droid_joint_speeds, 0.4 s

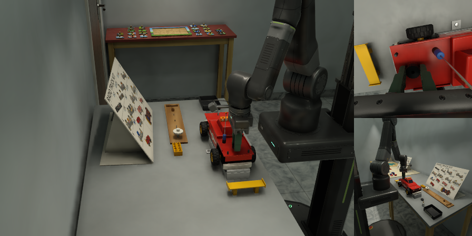R joints -37 31 122 0 27 -138, 335 128 105, 0 0 -100, -7 -100 0, 26. Torso joints 446. Base. Camera 673 1165 776, -11 -88 -47, -99 13 0

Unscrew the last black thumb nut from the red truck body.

[0.00, 0.00, 0.00, 0.01, 0.00, 1.02, 0.62, 0.000, 0.000, 0.000, 0.000]
